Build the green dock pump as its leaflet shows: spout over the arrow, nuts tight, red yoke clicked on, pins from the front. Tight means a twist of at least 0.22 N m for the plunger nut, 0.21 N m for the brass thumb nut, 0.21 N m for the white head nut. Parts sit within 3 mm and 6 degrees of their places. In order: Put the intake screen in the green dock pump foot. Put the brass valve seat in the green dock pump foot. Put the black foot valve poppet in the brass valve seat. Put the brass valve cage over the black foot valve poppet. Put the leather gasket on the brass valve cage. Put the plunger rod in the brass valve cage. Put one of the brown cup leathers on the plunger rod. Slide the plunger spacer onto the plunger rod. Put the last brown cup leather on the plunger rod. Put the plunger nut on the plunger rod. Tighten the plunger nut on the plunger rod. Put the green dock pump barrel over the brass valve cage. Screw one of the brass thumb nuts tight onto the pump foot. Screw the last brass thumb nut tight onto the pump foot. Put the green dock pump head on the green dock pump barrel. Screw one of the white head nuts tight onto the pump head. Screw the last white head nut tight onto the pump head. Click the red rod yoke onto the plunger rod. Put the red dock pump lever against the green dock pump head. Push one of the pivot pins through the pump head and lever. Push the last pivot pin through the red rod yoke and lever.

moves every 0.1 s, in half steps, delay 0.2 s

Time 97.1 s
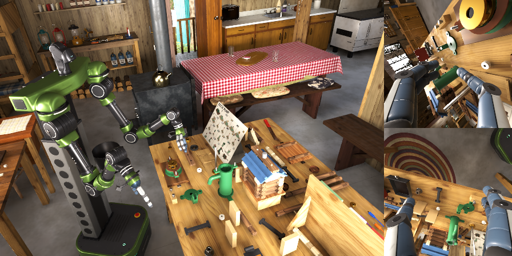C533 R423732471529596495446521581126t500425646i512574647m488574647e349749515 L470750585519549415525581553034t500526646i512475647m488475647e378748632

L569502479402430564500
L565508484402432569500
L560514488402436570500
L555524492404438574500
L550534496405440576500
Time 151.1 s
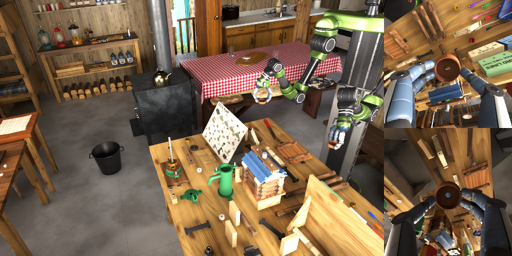C533 R597703654500599488600500499047t500468646i512533647m488530646e664714687 L650698519488599503477500403047t500532646i512468647m488468647e717692580

B472432458
B472431457
B472431457
B472432457
B472433458
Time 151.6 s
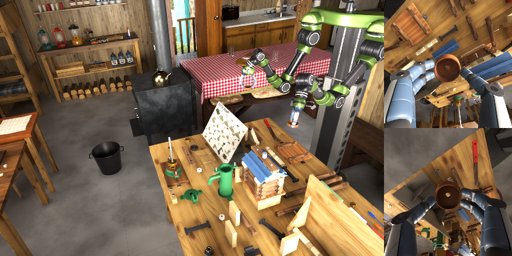C533 R586703708499599488599500486047t500468646i512533647m488530646e658714727 L620698567489599504464500407047t500532646i512468647m488468647e697692614

B473435460
B475438462
B476443464
B478447467
B481452470
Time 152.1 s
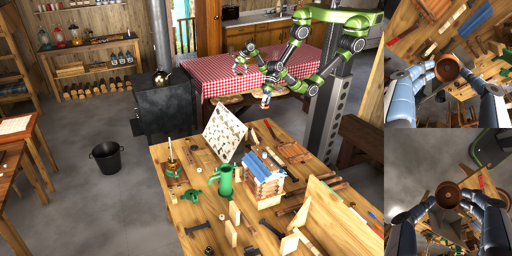C533 R583703769497599488596500471047t500468646i512533647m488530646e656714776 L596698624490599506450500413047t500532646i512468647m488468647e678692659

B484458474
B486464478
B489471482
B492478486
B495486491
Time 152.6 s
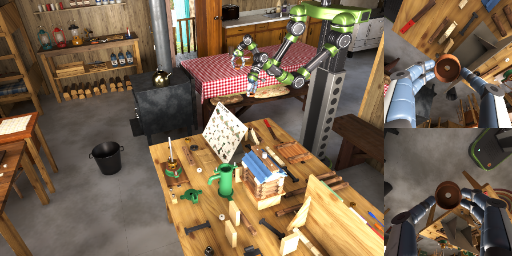C533 R586703811496599489592500461047t500468646i512533647m488530646e660714810 L584698666490599507442500419047t500532646i512468647m488468647e669692691

B497493496
B500496502
B502493510
B505487520
B507480528
